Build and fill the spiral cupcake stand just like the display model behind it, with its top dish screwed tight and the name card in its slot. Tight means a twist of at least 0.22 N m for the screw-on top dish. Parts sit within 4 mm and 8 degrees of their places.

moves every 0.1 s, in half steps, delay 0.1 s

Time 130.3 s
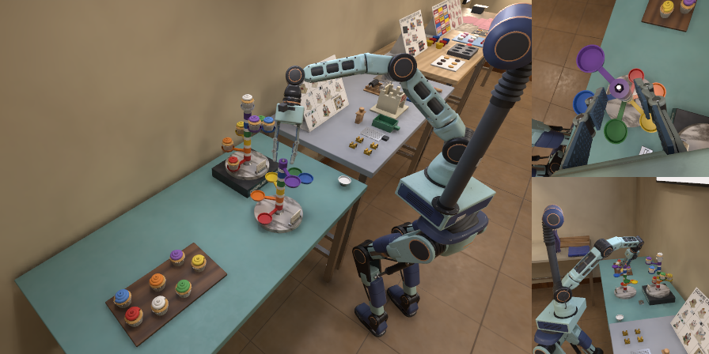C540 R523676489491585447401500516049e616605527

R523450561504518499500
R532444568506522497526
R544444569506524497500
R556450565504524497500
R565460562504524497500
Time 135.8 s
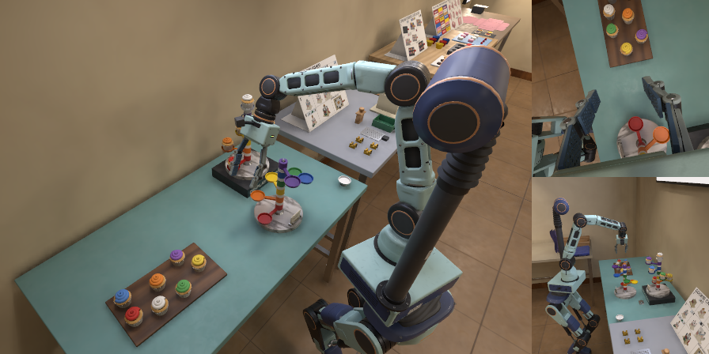C540 R489666446472590467423500564074e584579433

B486534500
B486533499
B487532500
B488530500
B489529500
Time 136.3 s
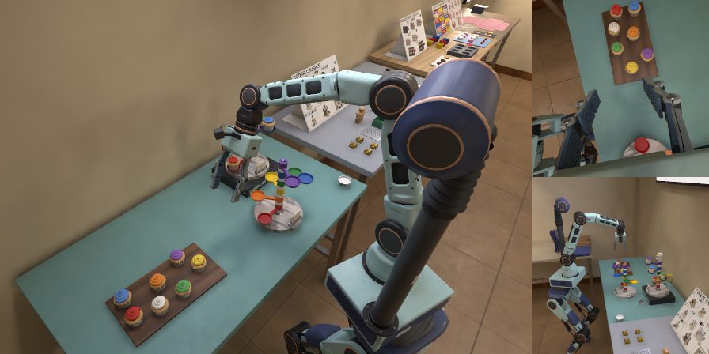C540 R476666430472590467423500564075e572579418

B489527499
B490525500
B491523500
B492521500
B492520499
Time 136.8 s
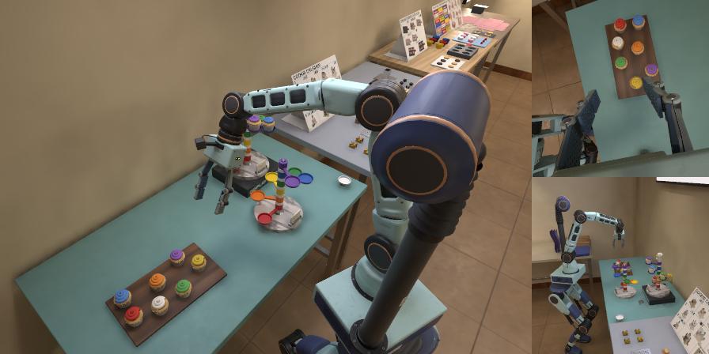C540 R466666418472590467423500564075e562579406

B493517500
B494515500
B495513500
B495511500
B496508500
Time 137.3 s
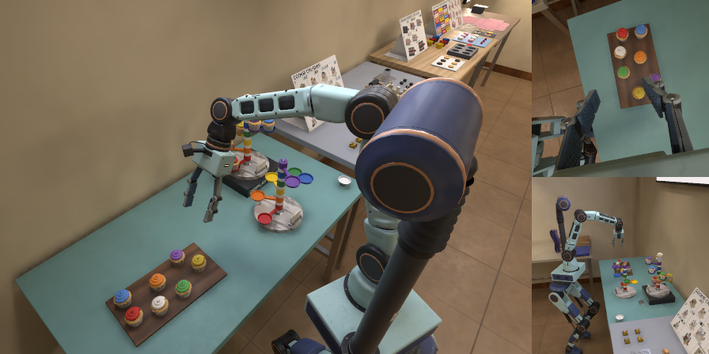C540 R460666411472590467423500564075e556579398

B498506500
B499504500
hold
hold
hold
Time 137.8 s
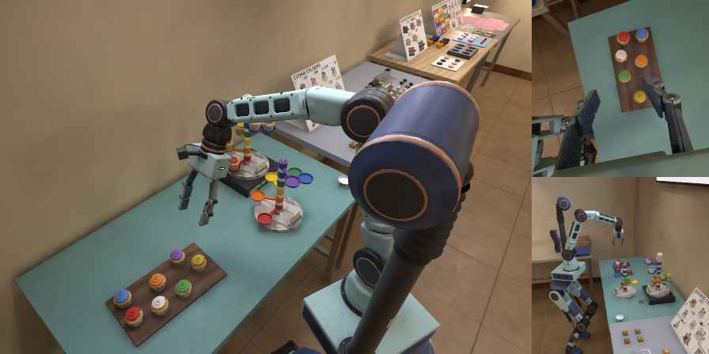C540 R458666408472590467423500564075e554579396

hold
hold
R512498514
R525496531
R539496549503502495500
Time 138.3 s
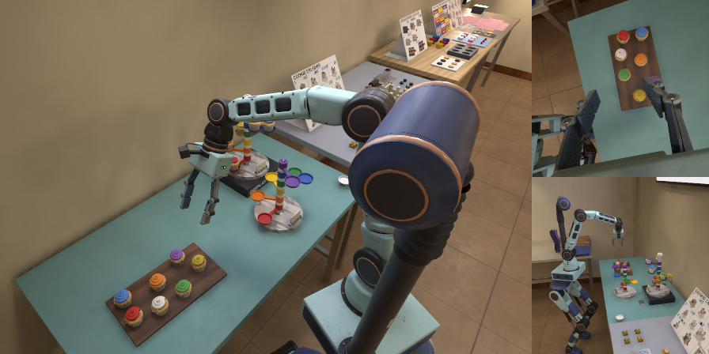C540 R460666410472590467423500564075e554579396

R551496562509504491500
R563496576514504488500
R573496591518506485500
R578496596518510483500
R581496600518512481500
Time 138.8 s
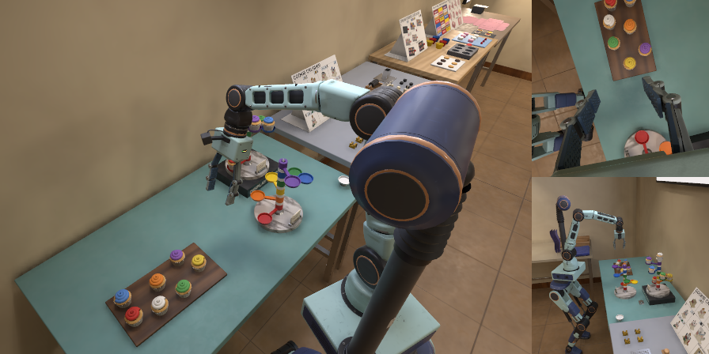C540 R476664430480595478427500568075e558578395

R581496600518514481500
R581498600518516481500
R580502598516516482500
R585504599516518482500
R584510595514520482500
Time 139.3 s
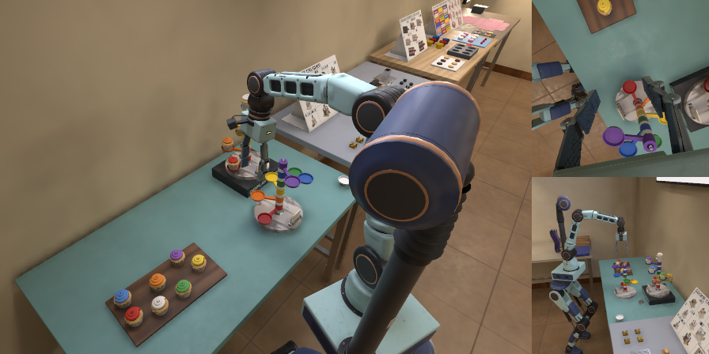C540 R498664457494600495437500578075e561578398

R586512593512522484500
R586518593510524484500
R585524589508526487500
R589532587507528489500
R590538580505530489500
